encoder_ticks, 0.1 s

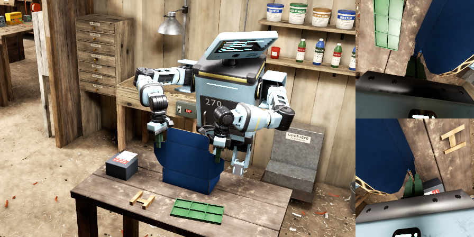R joints 117 23 -102 71 -76 83 -31, 580 -141 193, 1 5 -100, 98 -21 0, 2. L joints 104 24 -78 72 -94 98 -30, 579 146 195, 1 -4 -100, -98 -21 0, 2. Torso joints 480. Base. Camera 1999 573 1032, -84 -37 -40, -42 91 4
3383,2311,885,2861,1182,2998,1691,2,3227,2315,1163,2863,975,3160,1706,2,480,0,0,2048

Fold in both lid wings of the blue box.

3403,2320,858,2909,1189,2971,1902,3,3220,2328,1167,2907,967,3158,1918,3,481,0,0,2048
